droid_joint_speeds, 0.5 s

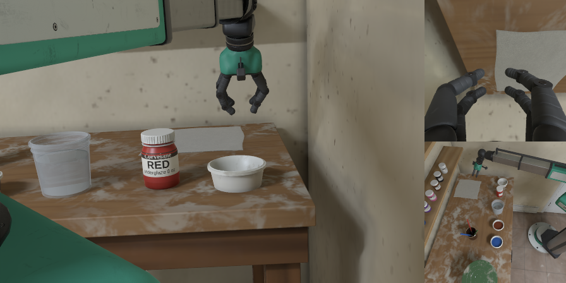R joints -31 201 200 5 -68 -104, 875 514 956, 27 26 -93, -70 72 0, 34, tips 18 -25 147, 18 25 147, -18 25 147, -18 -25 147. Torso joints 853. Camera 48 -253 1162, 66 70 -25, 71 -70 -6

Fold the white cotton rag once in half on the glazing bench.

[0.00, -0.001, -0.001, 0.00, 0.00, 0.00, 0.73, 0.000, 0.000, 0.000, 0.000, 0.000, 0.000, 0.000, 0.000, 0.000, 0.000, 0.000, 0.000, -0.091]
